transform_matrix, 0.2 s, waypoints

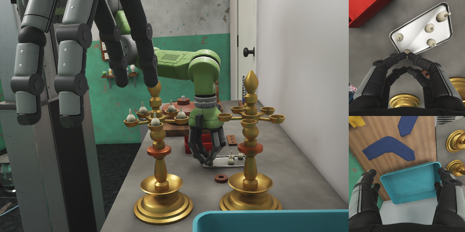R 385 -513 342, 0 0 -100, 0 100 0, 126, tips 18 -74 147, 18 74 147, -18 74 147, -18 -74 147. L 357 40 37, 0 0 -100, 97 -24 0, 0, tips 18 8 147, 18 -8 147, -18 -6 146, -18 6 146. Base. Camera 540 -766 391, -31 91 -27, 95 31 -6
right matrix: -1.000 0.000 0.001 0.385 0.000 1.000 -0.001 -0.513 -0.001 -0.001 -1.000 0.342; gripper: 0.126; thumb: 0.018 -0.074 0.147; index: 0.018 0.074 0.147; middle: -0.018 0.074 0.147; ring: -0.018 -0.074 0.147
left matrix: 0.236 0.972 0.000 0.357 0.972 -0.236 -0.001 0.040 -0.001 0.000 -1.000 0.037; gripper: 0.000; thumb: 0.018 0.008 0.147; index: 0.018 -0.008 0.147; middle: -0.018 -0.006 0.146; ring: -0.018 0.006 0.146
base: 0.000 0.000 0.000

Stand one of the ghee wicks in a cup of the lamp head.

left matrix: 0.236 0.972 0.001 0.357 0.972 -0.236 -0.002 0.039 -0.001 0.002 -1.000 0.060; thumb: 0.018 0.002 0.145; index: 0.018 0.001 0.144; middle: -0.018 0.001 0.143; ring: -0.018 -0.001 0.143
